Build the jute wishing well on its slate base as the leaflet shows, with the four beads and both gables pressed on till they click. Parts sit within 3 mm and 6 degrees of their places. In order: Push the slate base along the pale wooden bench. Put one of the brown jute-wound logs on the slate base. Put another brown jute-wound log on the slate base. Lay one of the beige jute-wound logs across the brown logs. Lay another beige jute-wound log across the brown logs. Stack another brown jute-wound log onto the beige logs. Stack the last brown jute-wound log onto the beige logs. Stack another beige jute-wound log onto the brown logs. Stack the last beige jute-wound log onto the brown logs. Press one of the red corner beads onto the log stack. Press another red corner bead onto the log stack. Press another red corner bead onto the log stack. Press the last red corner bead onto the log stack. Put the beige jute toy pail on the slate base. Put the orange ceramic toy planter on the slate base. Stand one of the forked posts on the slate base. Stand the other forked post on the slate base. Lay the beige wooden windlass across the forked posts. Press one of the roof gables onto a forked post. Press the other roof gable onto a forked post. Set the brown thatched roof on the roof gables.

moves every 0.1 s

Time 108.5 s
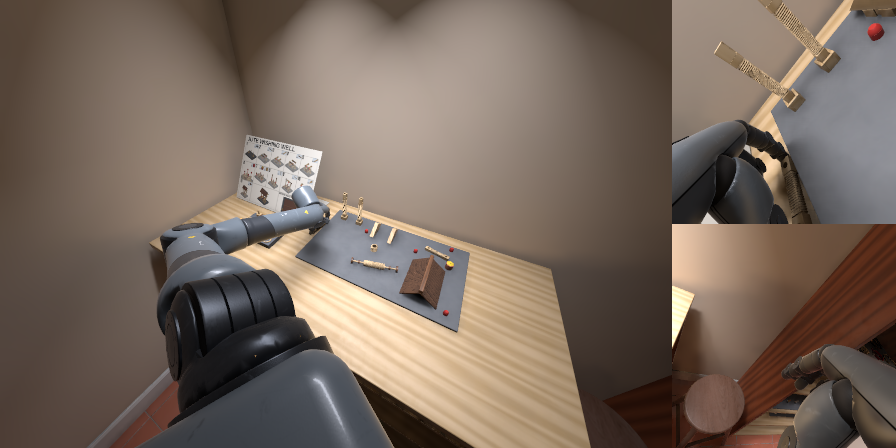C539 R636567229499600500587501550096t517487622i529606623m506607625r482607621e589563141 L481646426480597512450500413052t516500624i528405625m506456567r487459559e426581328 E560539

L500489500
L500477501
L500466500m500499498r500499499
L500455500
L498446500
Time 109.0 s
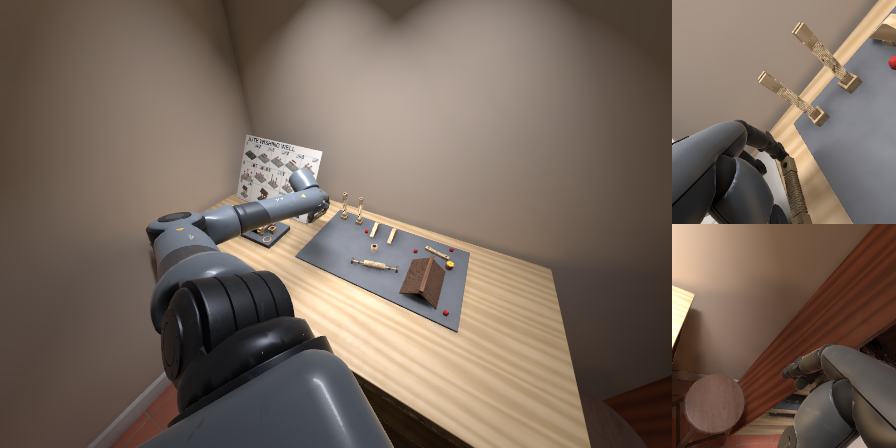C539 R636567229499600500587501550096t517487622i529606623m506607625r482607621e589563141 L480629426480597512450500413053t516500624i528405625m506455564r487458557e423574329 E560539

L488447499500499500500
L471456499500497500500
L455471500499497500500
L444487500499496500500
L439496500500496501500e484501480
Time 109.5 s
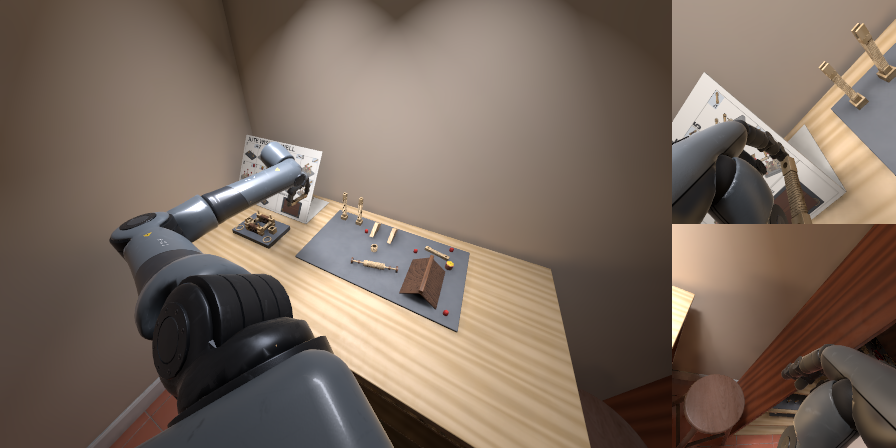C539 R636567229499600500587501550096t517487622i529606623m506607625r482607621e589563141 L463612426480597511454500411053t516500624i528405625m506455564r487458557e416570322 E560539

R500500501 L438498500500496501500t503484501r500499500e485500480
L439497500500495500500e491510483
R500500499 L440498500500495500500e495515486
L441499499500496501500
R500500500 L440500499500496501500
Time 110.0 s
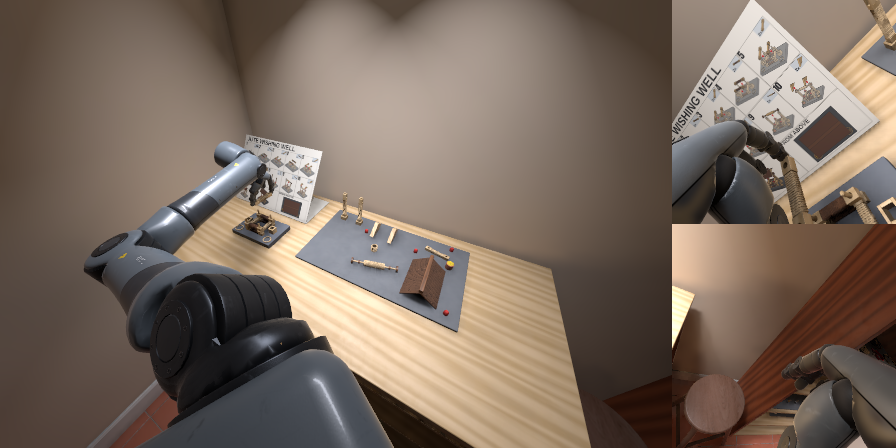C539 R636566229499600500587501550096t517487622i529606623m506607625r482607621e589563141 L426611427479597509462501408053t517500624i528405625m506455564r486457557e410574313 E560539

L452509500500496500500
L473526500
L490533500500499501500
L497529500
L500518500
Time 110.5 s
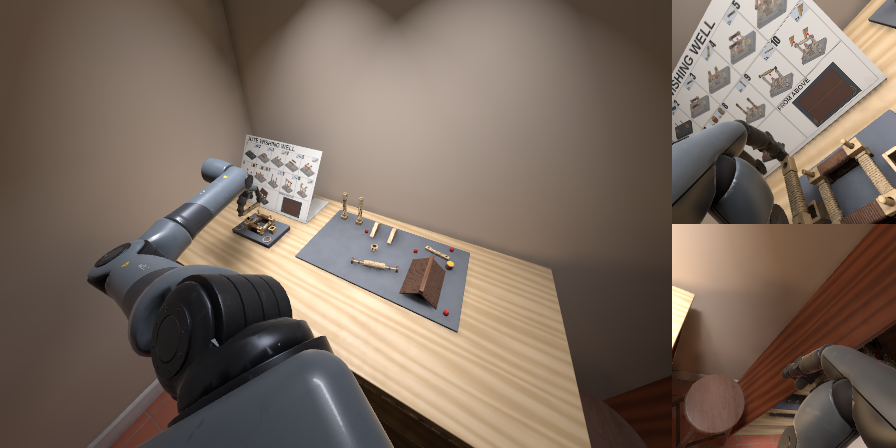C539 R636566229499600500587501550096t517487622i529606623m506607625r482607621e589563141 L416624426478597508465500406053t517500624i528405625m506455564r486457557e411578311 E560539

hold
hold
hold
hold
L501502499500500498500
L500503497500500497500
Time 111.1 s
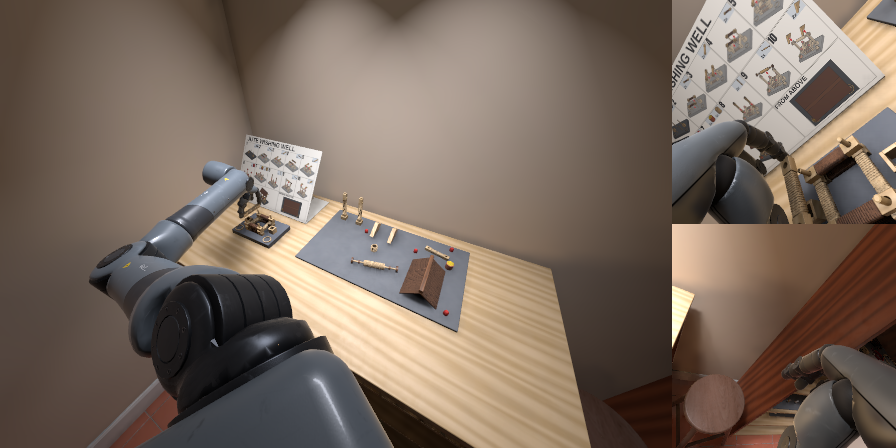C539 R636566229499600500587501550096t517487622i529606623m506607625r482607621e589563141 L416625427479597509465501406053t517500624i528405625m506455564r486457557e411579311 E560539

L499505498
R500500500 L499508499
L500510500
R500500500 L501511500
L501511500
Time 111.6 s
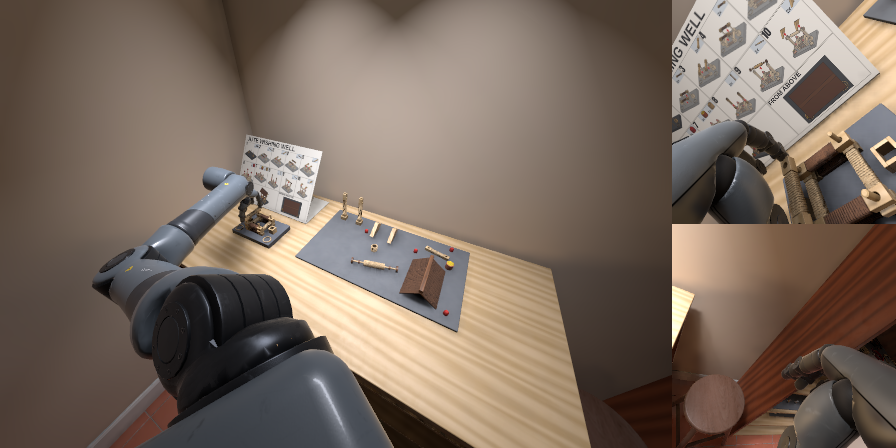C539 R636566229499600500587501550096t517487622i529606623m506607625r482607621e589563141 L416629426481598509465501406053t517500624i528405625m506455564r486457557e411581311 E560539

L500510500
L500506500
hold
L500501500
hold
Lt502488501i499512501
Lt501496501i500504501
Lt500501500i500499500
Lt500501500i500499500
Lt500502500i500498500
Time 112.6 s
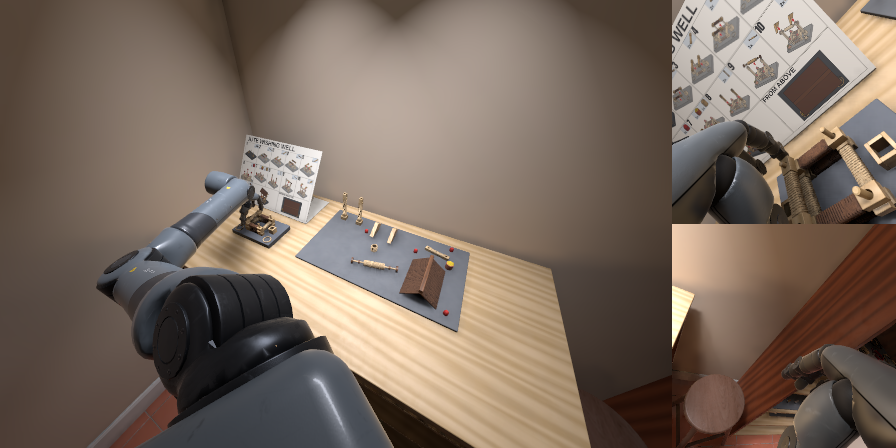C539 R636566229499600500587501550096t517487622i529606623m506607625r482607621e589563141 L416632426481598509465501406055t517501624i528404625m506455564r486457557e412582311 E560539

Lt500502500i500498500
Lt500503500i500497500
Lt500504500i500498500m500501503r500501503
Lm500501507r500501505
Lt500502500m500501507r500501505
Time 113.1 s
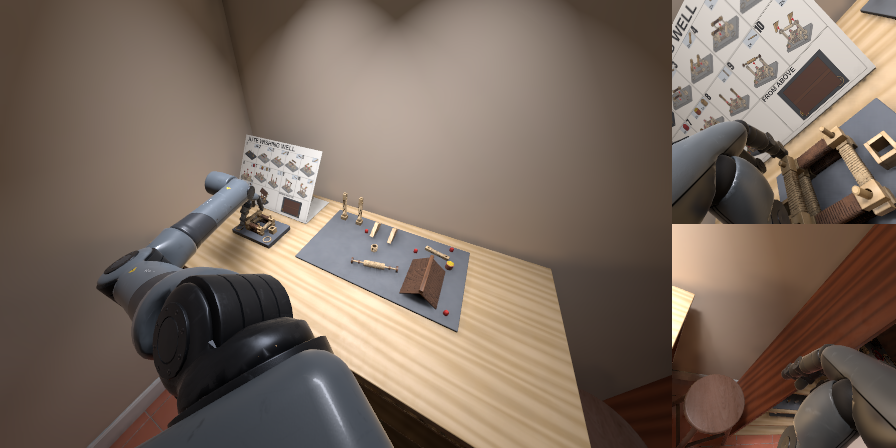C539 R636566229499600500587501550096t517487622i529606623m506607625r482607621e589563141 L416632426481598509465501406062t516507624i528400625m506456567r487458559e412582311 E560539

Lt500501500m500500506r500501505
Lm500500505r500501504
Lr500501504
Lr500501503
hold
L500499500
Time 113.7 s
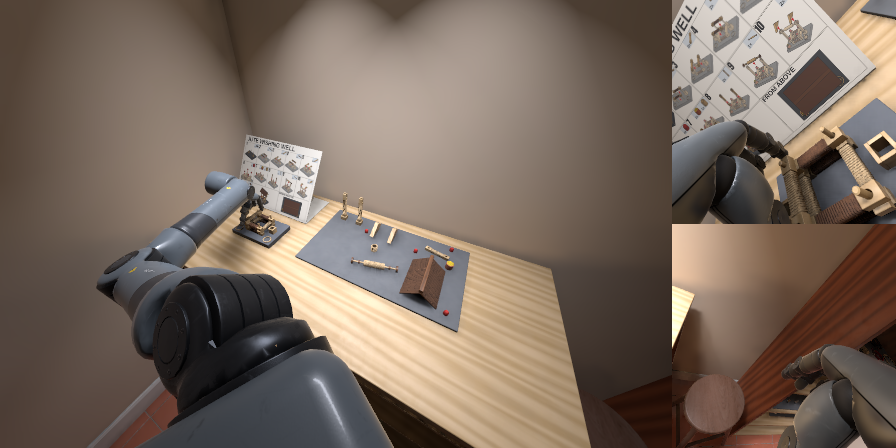C539 R636566229499600500587501550096t517487622i529606623m506607625r482607621e589563141 L416632426481598509465501406063t516507624i528400625m506457575r487460567e412582311 E560539

L500493500
L502485499499501499500
L510479497
L521477496500501500500
L539485492500502500500e496495496
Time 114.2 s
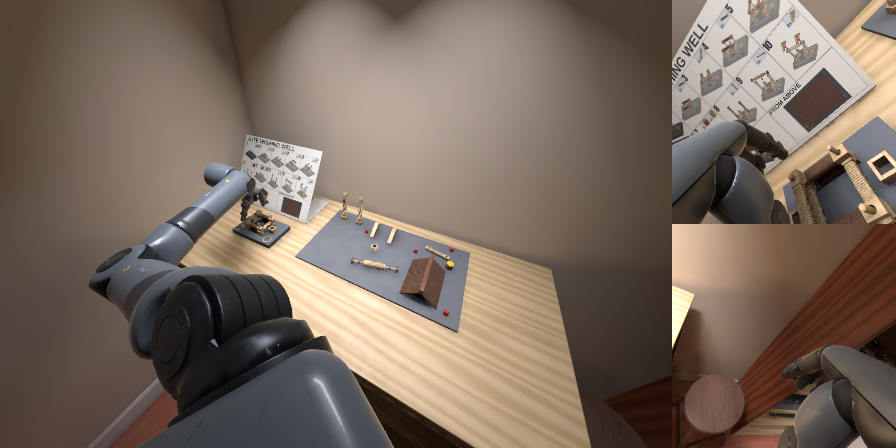C539 R636566229499600500587501550096t517487622i529606623m506607625r482607621e590563141 L420624425481598508464501407063t516507624i528400625m506457575r487460567e411580310 E560539

L554494489499504499500
L562500487499504498500
L564501487499504498500
L564502487498504498500
L563501487498505498500
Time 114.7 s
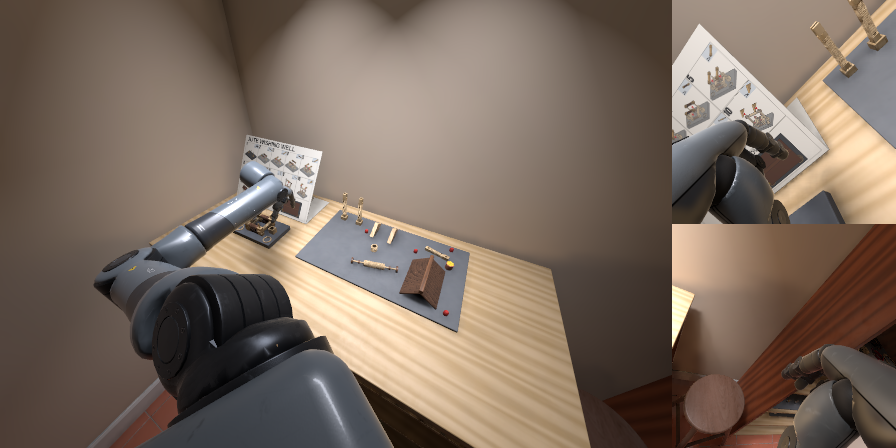C539 R636567229499600500587501550096t517487622i529606623m506607625r482607621e589563141 L449623419484598508458501409063t516507624i528400625m506457575r487460567e412582311 E560539

L563501487499505497500
L563501487499504497500e511502516
L562502487498504498500
L562501487498504498500
L564501487499504497500
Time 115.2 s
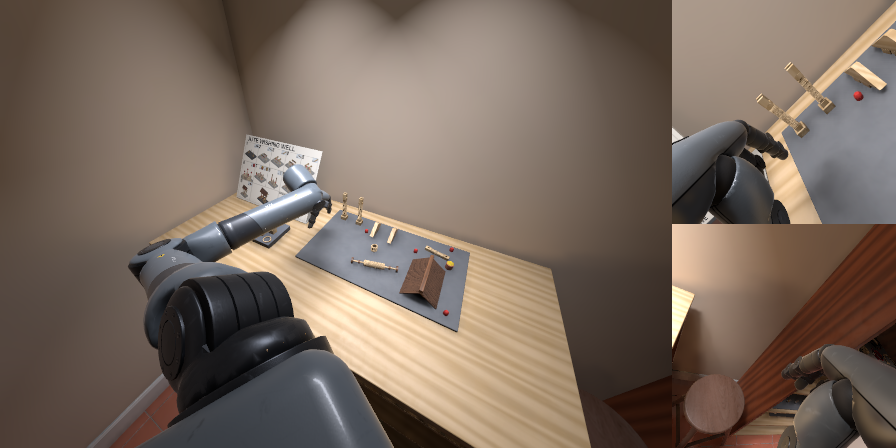C539 R636566229499600500587501550096t517487622i529606623m506607625r482607621e589563141 L483623411488599506451500413063t516507624i528400625m506457575r487460567e419583320 E560539

L565501487499504497500
L564501487499504498500
L563501487498505498500
L562501487498505497500
L563501487499504497500
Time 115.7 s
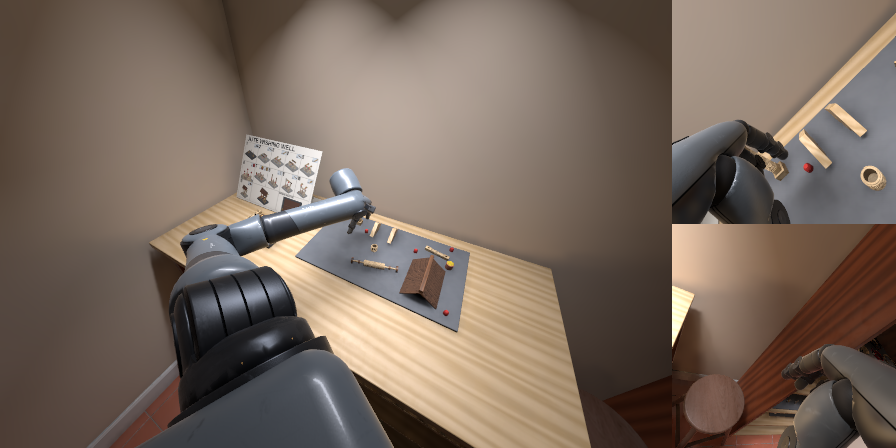C539 R636566229499600500587501550096t517487622i529606623m506607625r482607621e589563141 L518624403492600504444499417063t516507624i528400625m506457575r487460567e434585333 E560539

L563501487499504497500
L563501487499504497500
L563502487499504497500
L563502486499505497500
L563501486498505497500
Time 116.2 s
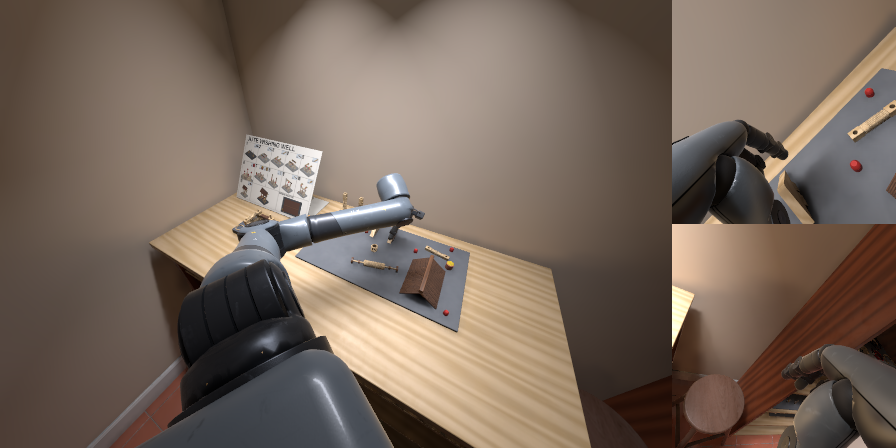C539 R636566229499600500587501550096t517487622i529606623m506607625r482607621e589563141 L556625395497600502437500422063t516507624i528400625m506457575r487460567e458590342 E560539

L563501487498504497500
L559502488499504498500
L551504489500504498500
L534509492
L517513495499501498500
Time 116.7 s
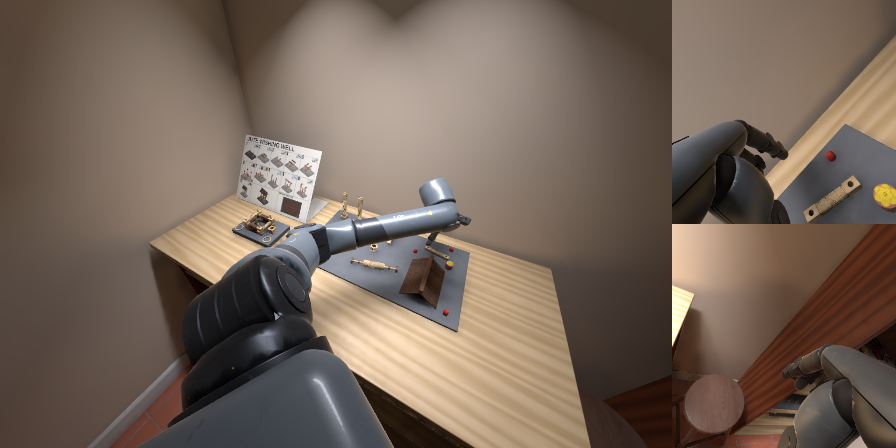C539 R636567229499600500587501550096t517487622i529606623m506607625r482607621e589563141 L584626389499600501432500426063t516507624i528400625m506457575r487460567e482593342 E560539

R499499501 L505510499
L500504500500500499500
hold
hold
L500500500
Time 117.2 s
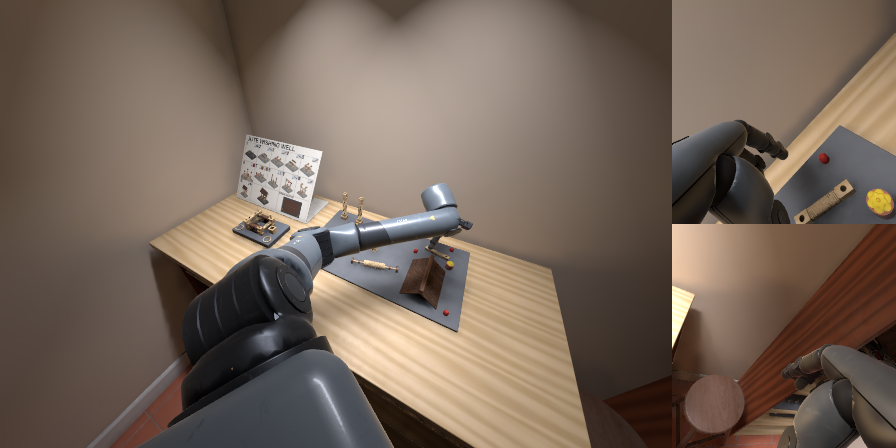C539 R636566229499600500587501550096t517487622i529606623m506607625r482607621e590563141 L586629389501600500432500426063t516507624i528400625m506457575r487460567e483594341 E560539

R500500499 L500500500
Li500499500m500500501
Lt500502500i500498500m500499512
Lt501503499i500496499m500490532
Lt501504499i500496499m500461546
Lt501504499i500495499m500440537
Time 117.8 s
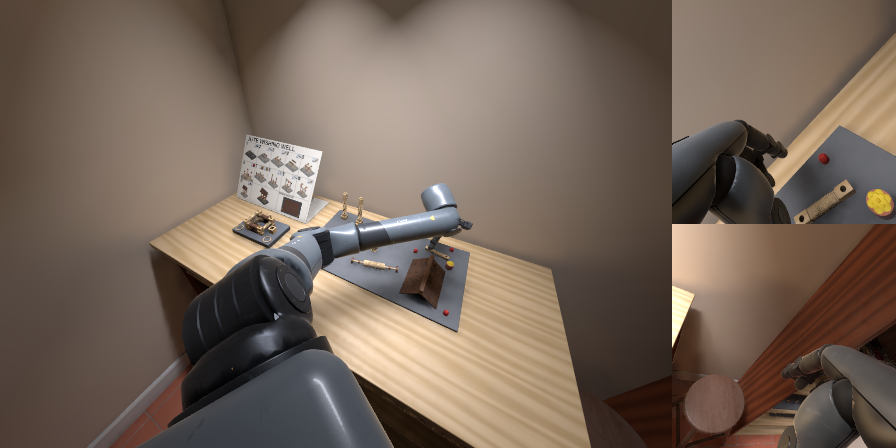C539 R636566229499600500587501550096t517487622i529606623m506607625r482607621e589563141 L586629389501600500432501426072t517510623i529397625m506447607r487460567e483594341 E560539

Lm500447518
Lm500473501
Lm500489499
hold
Lt500495501i499510501m500505500
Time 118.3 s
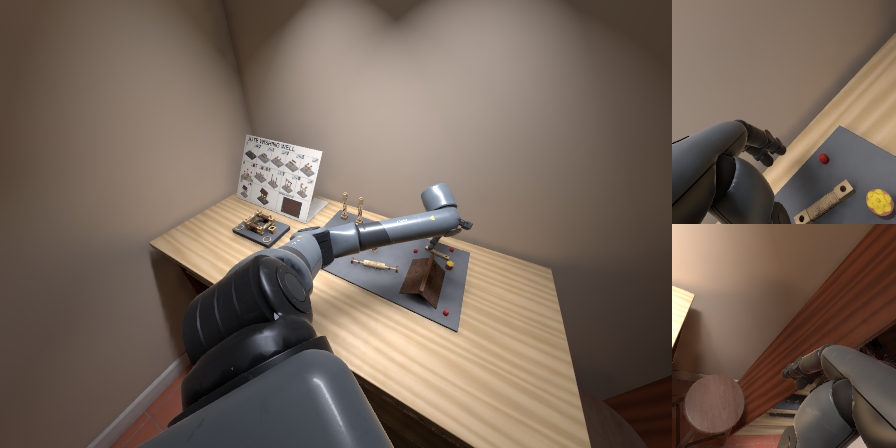C539 R636566229499600500587501550096t517487622i529606623m506607625r482607621e589563141 L586629389501600500432501426096t517513622i529394623m506393625r487460567e483594341 E560539

L500501500t500489502i498516502m500512500
Lt499489501i498516501
L500502500t499487500i499513500m500512500
Lt500488500i499511500m500512500
L500501499t500487500i499512500m500512500
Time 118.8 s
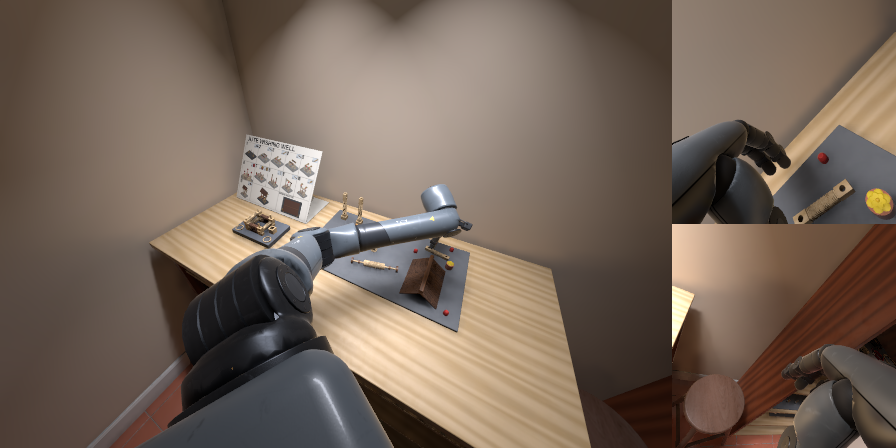C539 R636566229499600500587501550096t517487622i529606623m506607625r482607621e589563141 L586630389501600500432500426067t517496623i527415625m506411625r487460567e483594341 E560539

L500501500t500486500i499512500m500512500
L500502500t500488500i499512500m500512500
Lt500490500i500505500m500512500
L500501500t500491500i500505500m500505500
L499506500t500497500m500505500
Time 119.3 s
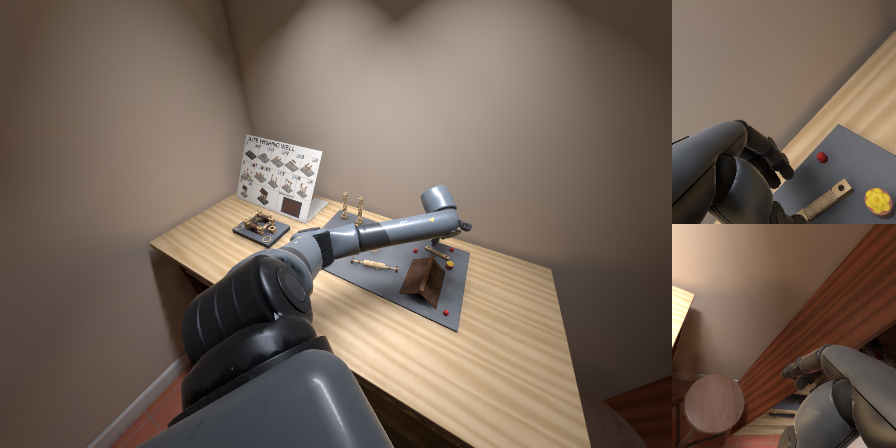C539 R636566229499600500587501550096t517487622i529606623m506607625r482607621e589563141 L586630389501600500432501426035t517480624i526429625m506428625r487460567e483594341 E560539

L499514500t500497500m500504500
L499521500t500501500m500501500
L500524500t500495499i500503499m500502499r500500499
L499523500t500498500i500499500m500501500r500500501
L500517500t500497500i500501500m500502500r500500499e500502498
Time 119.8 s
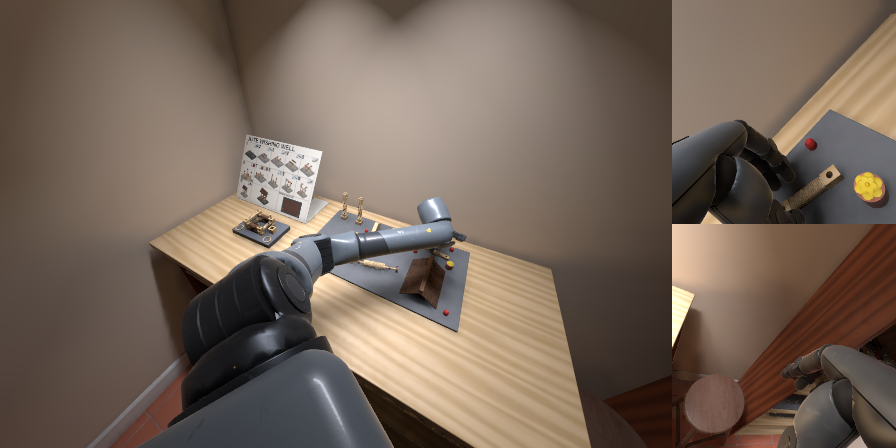C539 R636566229499600500587501550096t517487622i529606623m506607625r482607621e589563141 L586641389501600500432500426027t517475623i525433624m506431624r487460566e483597339 E560539

L500511500t500494499i500503500m500504499r500500498
L500505500t500500501i500499500m500499500r500500499
Lt500501500m500499500r500500501
hold
Lt500503500i500499500
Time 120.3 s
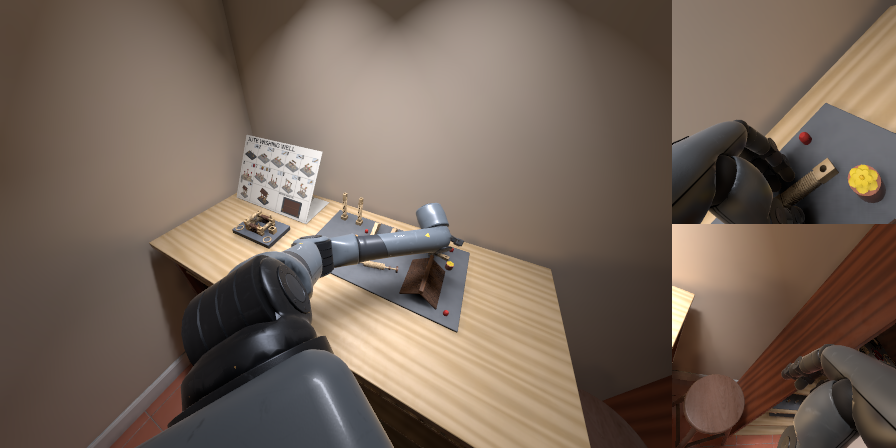C539 R636567229499600500587501550096t517487622i529606623m506607625r482607621e589563141 L586644389501600500432500426025t517473623i525432624m506432624r487460566e484598339 E560539

Lt500496500i500504500m500504500
hold
Li500504500m500504500
Lt500496500i500505500m500504500
Lt500497500m500504500
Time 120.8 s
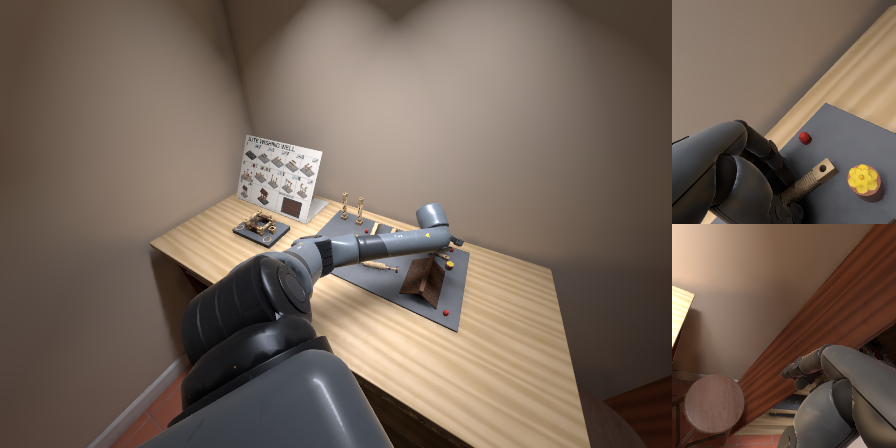C539 R636567229499600500587501550096t517487622i529606623m506607625r482607621e589563141 L586644389501600500432500426017t517470623i525437625m506437624r487460567e484598339 E560539

Lt500496500i500505500m500504500
Lt500496500i500505500m500505500
L500497500t500496500i500505500m500505500
L499489500t500499500i500501500m500501500
L493481501500498500500t501491497i500503498m500502498r500500499
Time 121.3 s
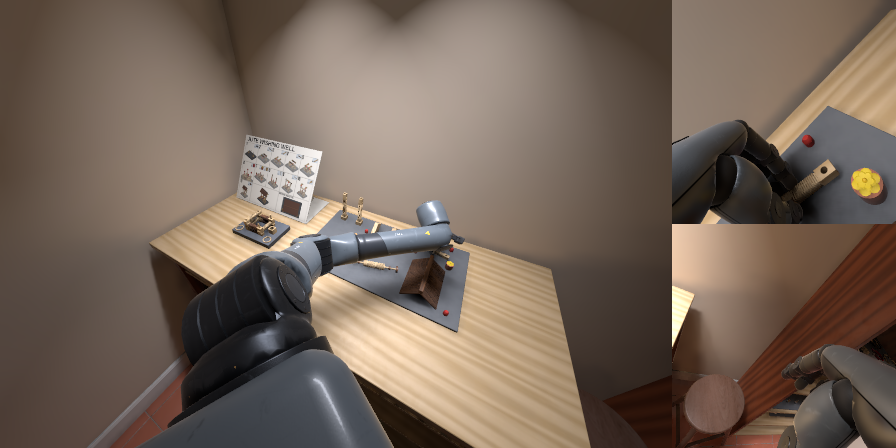C539 R636567229499600500587501550096t517487622i529606623m506607625r482607621e589563141 L585641389501600500433501426012t517469624i525441625m506441625r487460567e483597339 E560539

L480477503500493500500t502484495i500506497m500505497r500500497
L464479505500488500500t502481493i499509496m500508496
L447486507499484501500t502483494r500500497
L437493509499481501500i499510497r500500497
R499500501 L435495510500479500500r500500497
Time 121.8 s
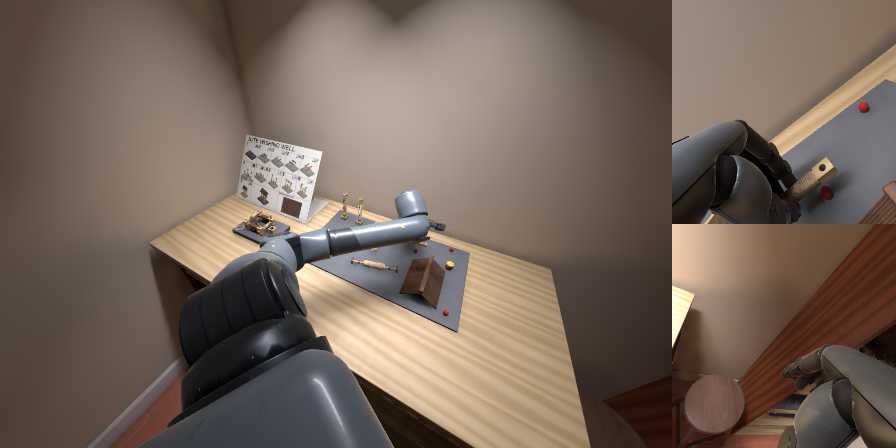C539 R636567229499600500587501550096t517487622i529606623m506607625r482607621e589563141 L564633392501600500452500413009t517466623i525440624m506441624r487460563e466596340 E560539

L436494509500479501500r500500497e456495493
R500500499 L438493509500479501500e460493492
L438493509500479501500r500500497
L436494510500479501500
L436494511499479501500
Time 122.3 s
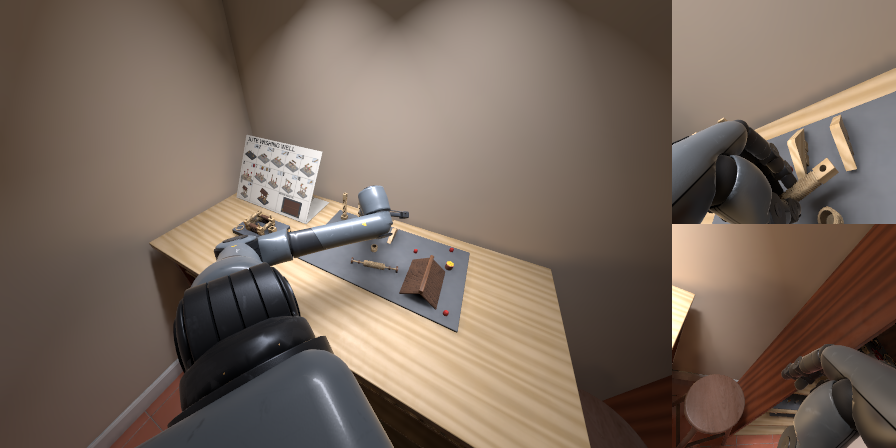C539 R636567229499600500587501550096t517487622i529606623m506607625r482607621e589563141 L527629398501600500492500400009t517466623i525441625m506441624r487460558e444594334 E560539

L436494511499478501500r500499499
L437494510500478501500
L437494510500479501500
L436494510500479501500r500499499e477497484
L435494510500479501500
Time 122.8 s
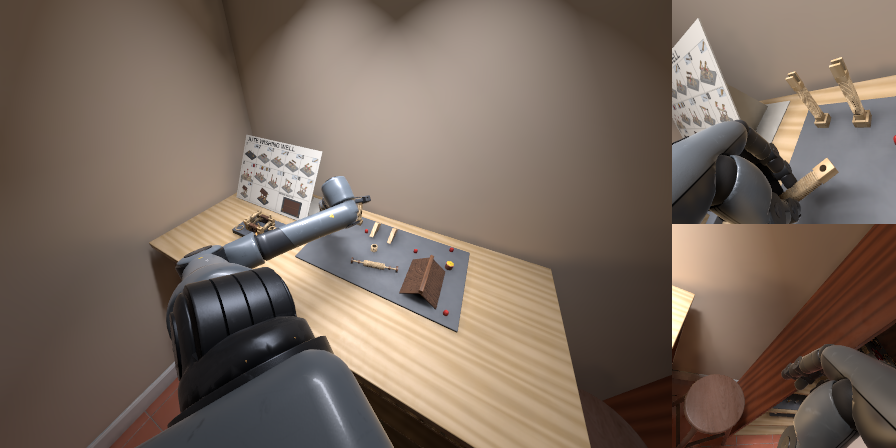C539 R636566229499600500587501550096t517487622i529606623m506607625r482607621e589563141 L493626404501600500531500405009t517466623i525441625m506441624r487458557e430593325 E560539

R500499501 L435494510500478501500
L435494510500478501500
R500500500 L436494510500479500500e488498489
L436494510500479500500e490496491
R500500499 L436493510500479501500e493496494
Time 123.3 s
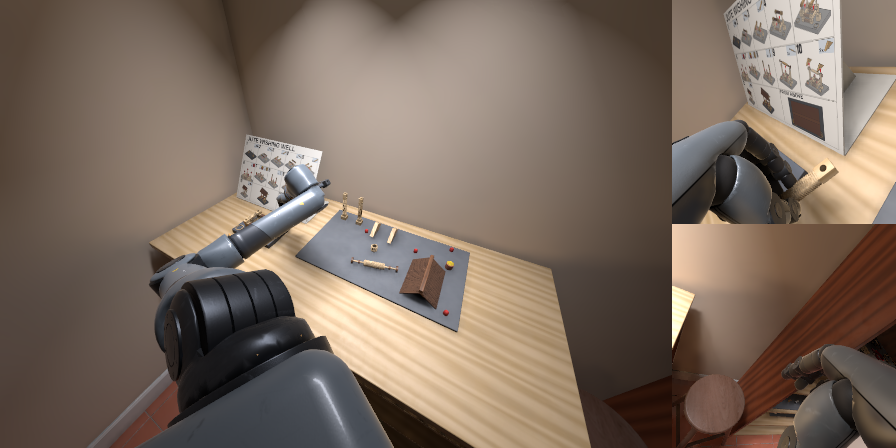C539 R636566229499600500587501550096t517487622i529606623m506607625r482607621e590563141 L458622410502600500566499425009t517466623i525441625m506441624r487458557e423593318 E560539

L436493510500479501500e495496497
L439495509500479501500e496496500
L443497509500481501500e497495502
L455502507500486501500e499496502
L475511504500492501500
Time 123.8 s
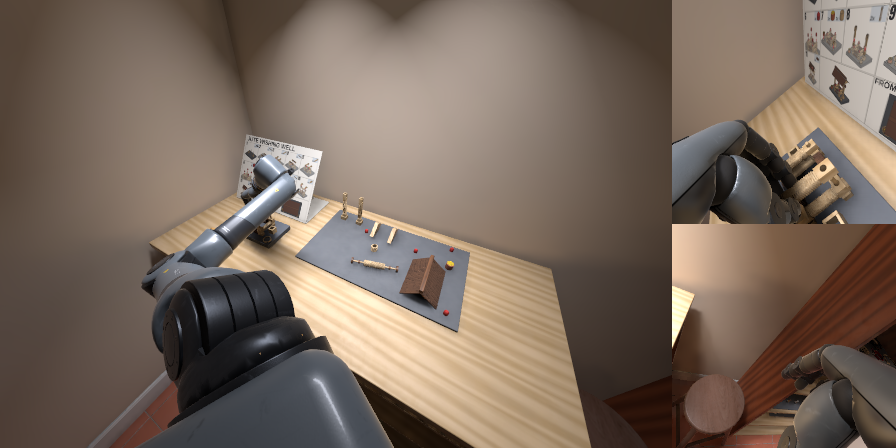C539 R636566229499600500587501550096t517487622i529606623m506607625r482607621e590563141 L430621415501600500586499449009t517466623i525441625m506441624r487458557e421591317 E560539

L492515501
L499510500
hold
hold
L500501499502501501500
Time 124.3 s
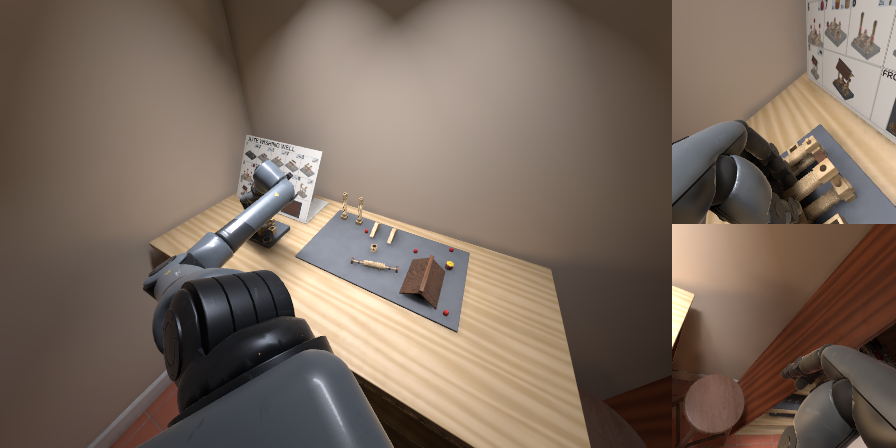C539 R636566229499600500587501550096t517487622i529606623m506607625r482607621e589563141 L429625415500600500587500450009t517466623i525441625m506441624r487458557e421592317 E560539

L500503499504502502500
L501505499
L500507499
L500510500
L500511500
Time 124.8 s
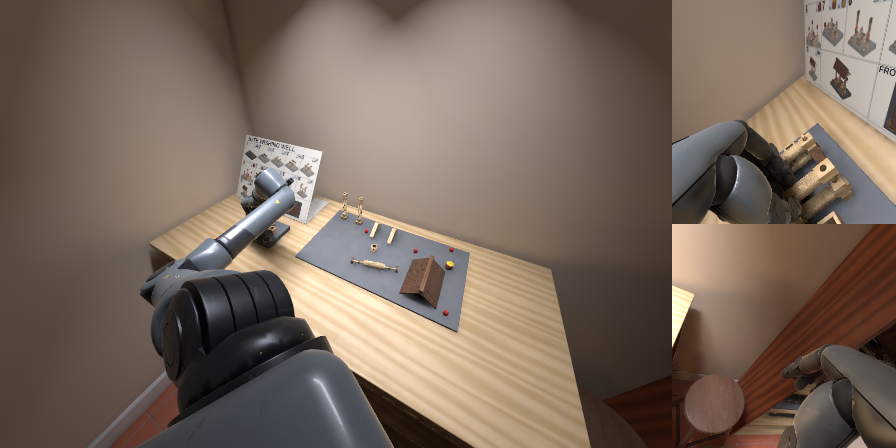C539 R636566229499600500587501550096t517487622i529606623m506607625r482607621e589563141 L429629415499600504586503449009t517466623i525441625m506441624r487458557e421593314 E560539

L500511500
L499510500
L500506500
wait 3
Lt501492497i500505498m500504498
Lt501500500i500501500m500501500
